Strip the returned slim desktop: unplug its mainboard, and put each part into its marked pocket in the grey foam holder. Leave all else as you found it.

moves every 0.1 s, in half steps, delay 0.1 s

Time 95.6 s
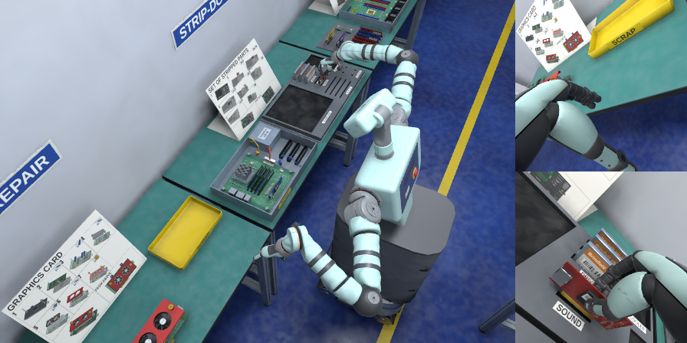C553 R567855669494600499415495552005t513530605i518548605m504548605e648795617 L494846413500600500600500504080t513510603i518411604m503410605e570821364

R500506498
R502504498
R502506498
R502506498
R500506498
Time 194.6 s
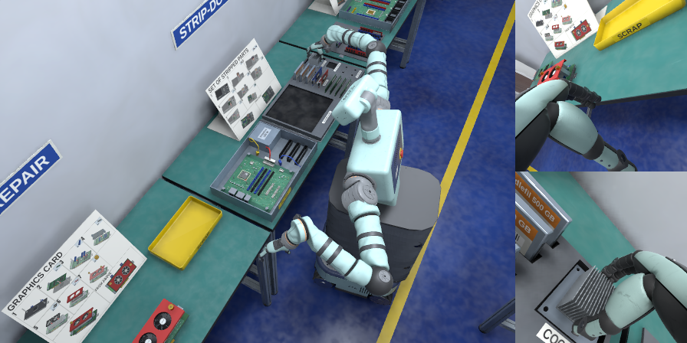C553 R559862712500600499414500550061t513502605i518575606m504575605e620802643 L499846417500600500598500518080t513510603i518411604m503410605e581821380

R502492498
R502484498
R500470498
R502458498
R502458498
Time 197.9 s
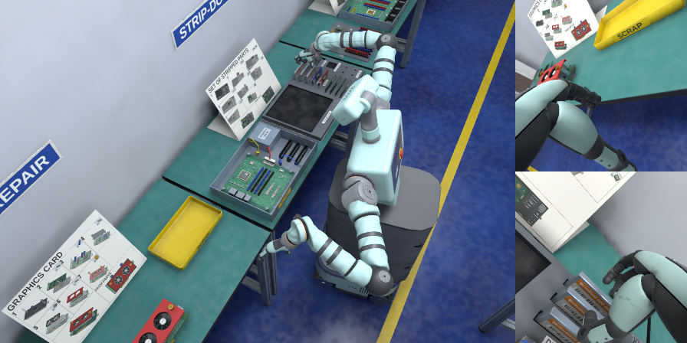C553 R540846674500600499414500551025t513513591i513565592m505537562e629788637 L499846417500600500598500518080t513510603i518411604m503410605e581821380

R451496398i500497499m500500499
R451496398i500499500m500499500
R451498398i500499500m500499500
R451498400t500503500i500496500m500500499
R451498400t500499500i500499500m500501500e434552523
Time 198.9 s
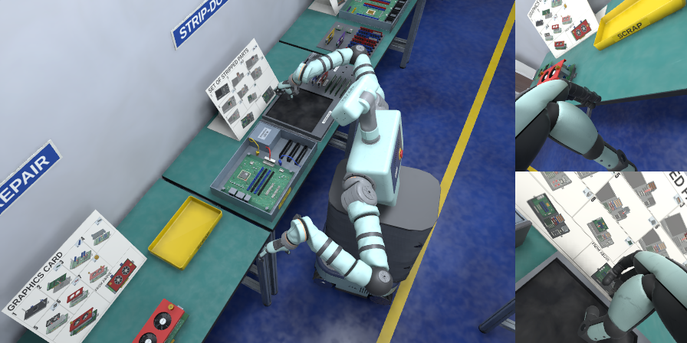C553 R512846618500600499414500550021t514516590i514562591m505536562e600807645 L498846417500600500598500518080t513510603i518411604m503410605e581821380

R453496401
R451496398
R451498398
R453498401
R453498401
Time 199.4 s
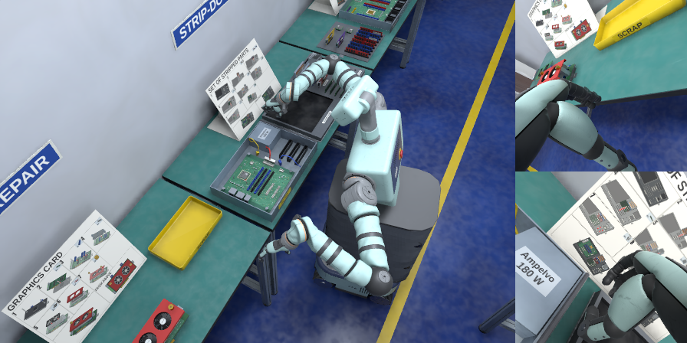C553 R498846590500600499414501550021t514516590i514563591m505536562e571812636 L498847417500600500598500518080t513510603i518411604m503410605e581821380

R453496401
R453496401
R453496401500500502500e427502416
R453496401e434506411
R453498401
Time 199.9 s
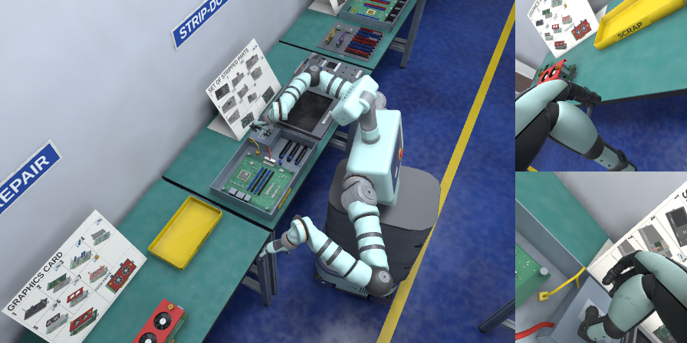C553 R484846561500600500414501550021t514516590i514563591m505536562e547810615 L498846417500600500598500518080t513510603i518411604m503410605e581821380

R452500403
R452498403
R454506405
R457528412
R464552425
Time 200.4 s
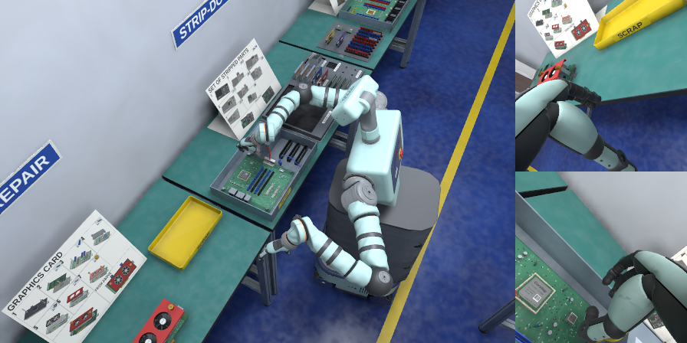C553 R471848534501600500414501550021t514516590i514563591m505536562e534810587 L498847417500600500598500518080t513510603i518411604m503410605e581821380

R477570451499498504500
R488576477
R497560495
R502538502
R502516502
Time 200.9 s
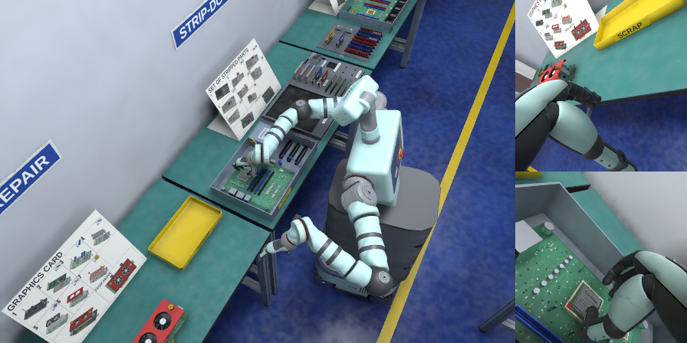C553 R466865524500600500413500550021t514516590i514563591m505536562e532820573 L498847417500600500598500518080t513510603i518411604m503410605e581821380

hold
hold
hold
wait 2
R505496503
R505496505
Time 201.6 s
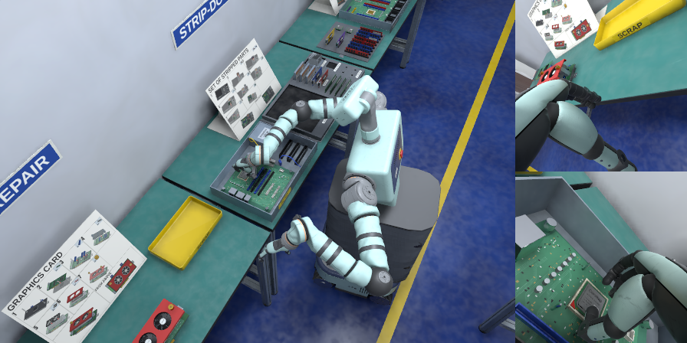C553 R466867524499600499413500550021t514516590i514563591m505536562e532821573 L498847417500600500598500518080t513510603i518411604m503410605e581821380

hold
hold
hold
R504502503500500498500
R504506503
R502506502
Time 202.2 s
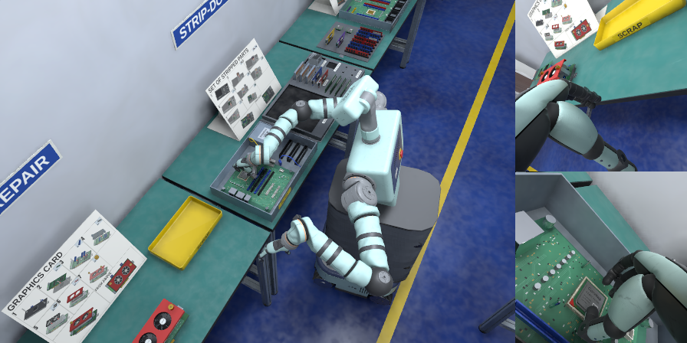C553 R466867525500600500413500550021t514516590i514563591m505536562e532822574 L498847417500600500598500518080t513510603i518411604m503410605e581821380

R502506502
R504508503
R504508501
R504508501
R504506501
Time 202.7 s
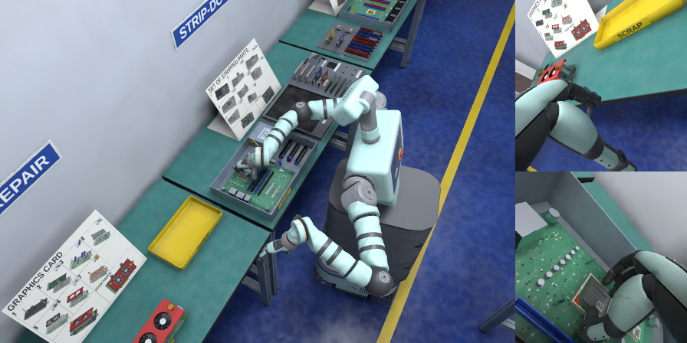C553 R466870525500600500413500550021t514516590i514563591m505536562e532823574 L498847417500600500598500518080t513510603i518411604m503410605e581821380

R502506500
R502506500i500500501
R504496501t499500500
Rt499500501
Ri499501501
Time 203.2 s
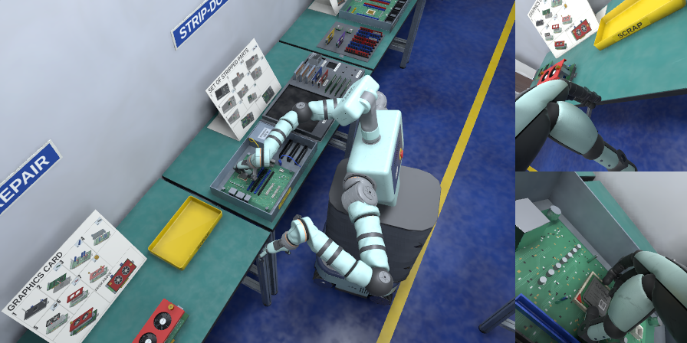C553 R466871525500600500413500550021t514516590i514563591m505536562e532824573 L499847417500600500598500518080t513510603i518411604m503410605e581821380

hold
hold
hold
R502498502t501503500i500497501
Rt501505500i500499500
hold
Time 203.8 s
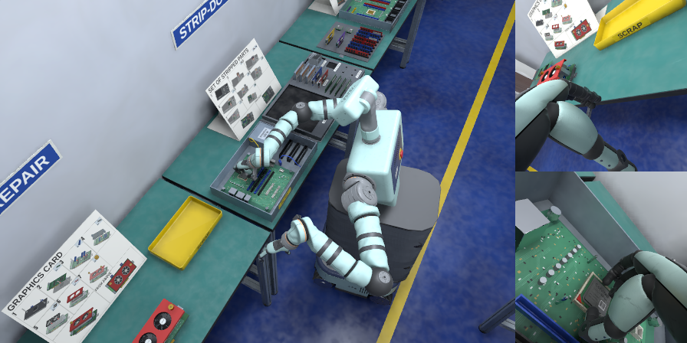C553 R466871525500600500413500550020t513516591i514562592m505536562e532824574 L499847417500600500598500518080t513510603i518411604m503410605e581821380

Rt500500499i500498499
Rt500502499i501495499m500500499
Rt500505498i501492498m500500497
Ri501494499
Rt501505499i501495499m500500497
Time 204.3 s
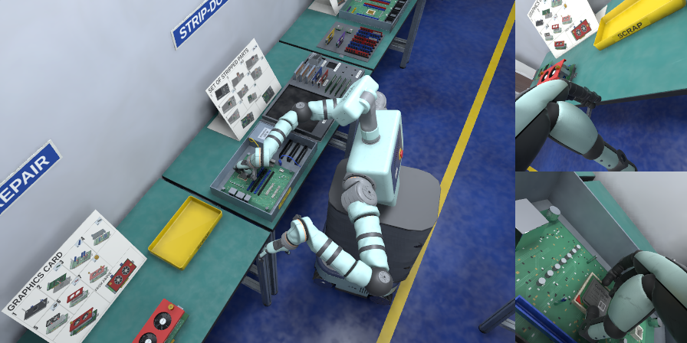C553 R466871525500600500413500550018t513517590i514560591m505537561e532824574 L498847417500600500598500518080t513510603i518411604m503410605e581821380

Rt501506499i501495499m500500497
Ri501494498
Rt500507498i501493498m500500497
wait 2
Rm500500498
hold
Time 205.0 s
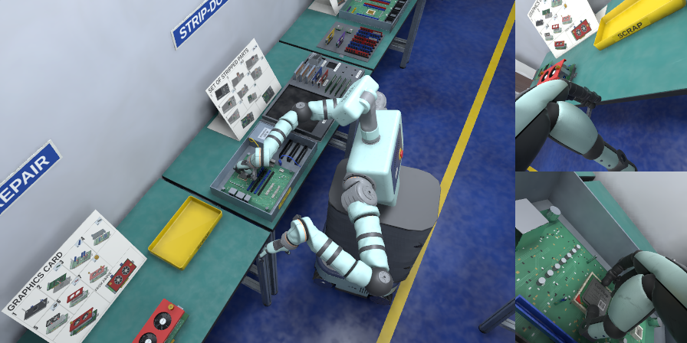C553 R466871525500600500413500550018t514518591i514560591m505537556e532824574 L499847417500600500598500518080t513510603i518411604m503410605e581821380

R502496500
Rm500501498
hold
R504494501
hold
R504492503
R504486503
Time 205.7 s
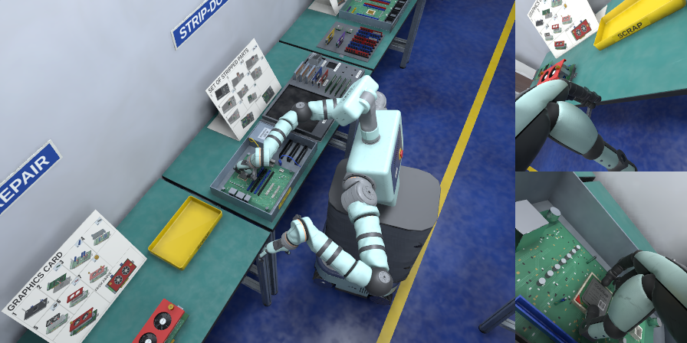C553 R466871525500600500413500550018t514518591i514560591m505538553e532824574 L498847417500600500598500518080t513510603i518411604m503410605e581821380

R502482500
R502482500
R504484503
hold
R502494500
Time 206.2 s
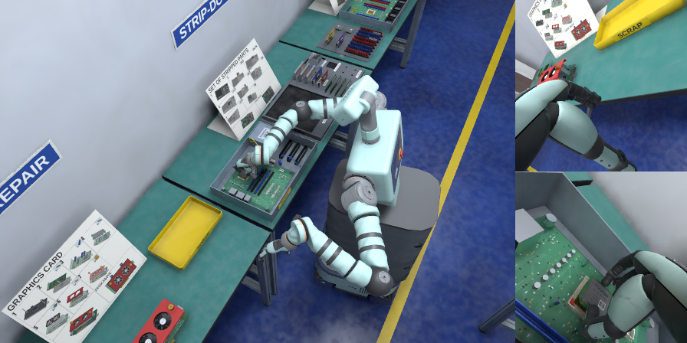C553 R466867525500600500413500550018t514518591i514560591m505538553e532822574 L498847417500600500598500518080t513510603i518411604m503410605e581821380

hold
hold
hold
Re499484496
Re497470495
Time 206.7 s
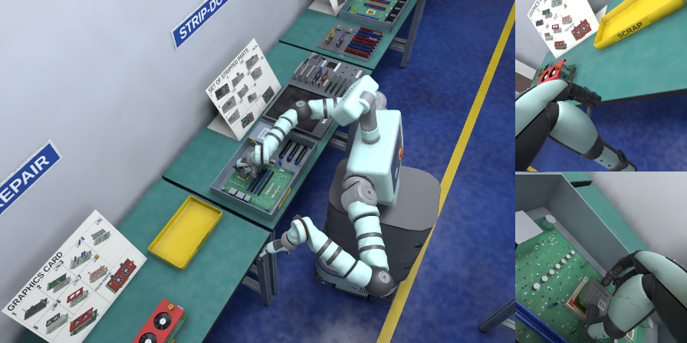C553 R466867525500600500413500550018t514518591i514560591m505538553e532822574 L498847417500600500598500518080t513510603i518411604m503410605e581821380

Re497472495
hold
hold
R504496503
R504492503
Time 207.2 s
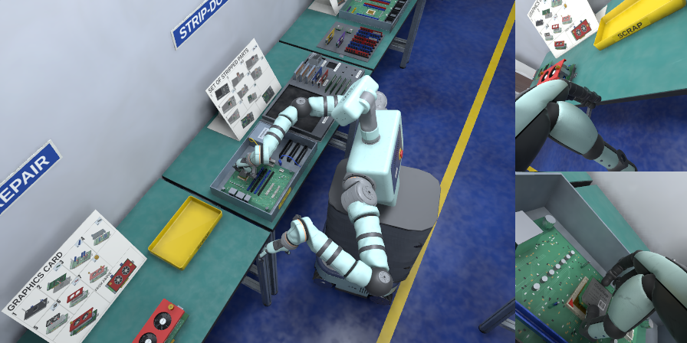C553 R466867525500600500413500550018t514518591i514560591m505538553e532816574 L498847417500600500598500518080t513510603i518411604m503410605e581821380

R504488501
R504480501
R504472501
R504464503
R505456505
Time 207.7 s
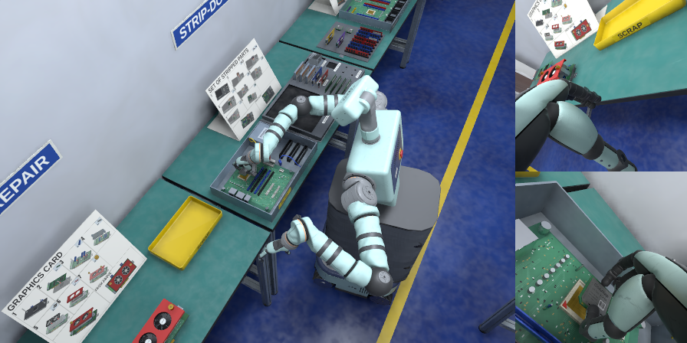C553 R466863525500600500413500550018t514518591i514560591m505538553e532815574 L498847417500600500598500518080t513510603i518411604m503410605e581821380

R510450512
R514446521
R520448531
R527458538t501506499i501495499
R530470545i500497500
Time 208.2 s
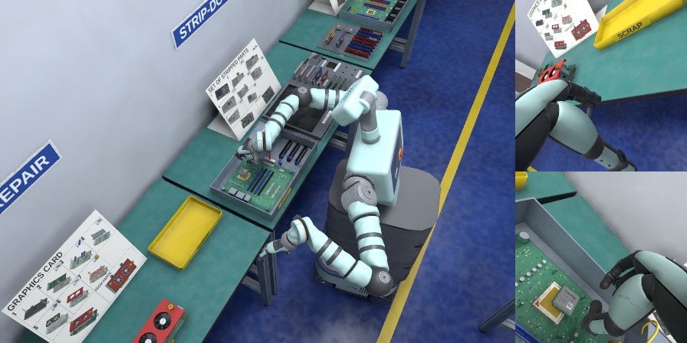C553 R469850530500600500413500550009t514524589i515554589m505538553e533807580 L499847417500600500598500518080t513510603i518411604m503410605e581821380

R526482542t501499501i500498502m500499510
Rt500500501i500498502
R505496505t500502501i500497502
Ri500496501
Rt500504500i500495500
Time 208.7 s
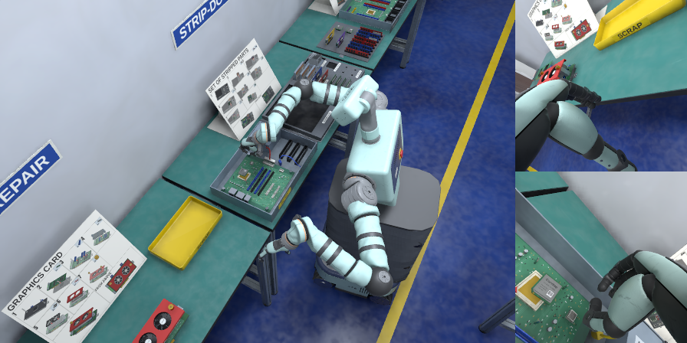C553 R473847537500600500413500550004t515526590i515550592m505536562e535804589 L498847417500600500598500518080t513510603i518411604m503410605e581821380

Rt500504500i501495500
Ri501495499
Rt500503500i501495499
Rt500499500i499503500
R500490498t500497500i499507500
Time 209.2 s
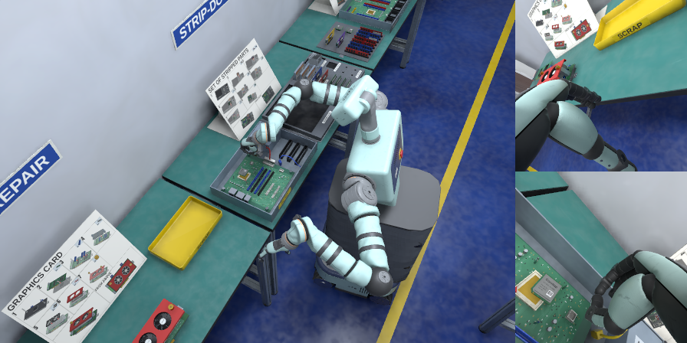C553 R473847537500600500413500550000t515531590i516543591m505537562e535804589 L498847417500600500598500518080t513510603i518411604m503410605e581821380

R497480495t500500501i499504500
R483482482500492500500t500496500i499507500
R466494467500486500500t499491500i498510500
R464526466500488502500t499485500i498515500
R476564477500492502500i499513500
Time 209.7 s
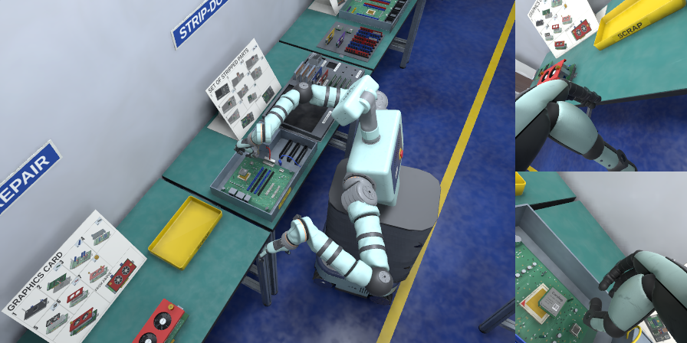C553 R467845532501600500410501544009t514524591i514555591m505537563e533805583 L499846417500600500598500518080t513510603i518411604m503410605e581821380

R490576490t499491501i499508500
R498572498500498502500t499496500
R504554501
R504532501
R504512501
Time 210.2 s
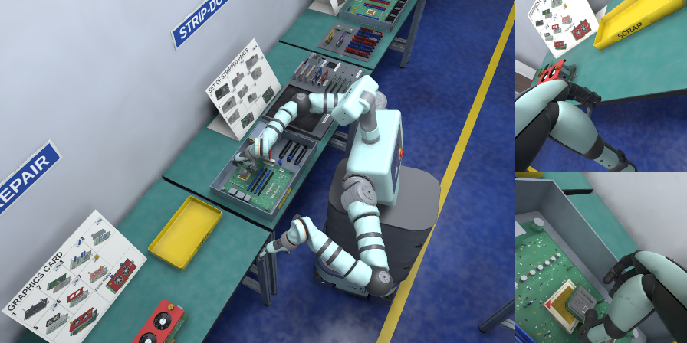C553 R465863529500600500409500542025t513513591i513566592m505537563e532816579 L498847417500600500598500518080t513510603i518411604m503410605e581821380

R504502501
hold
hold
hold
R502500500
R502502502
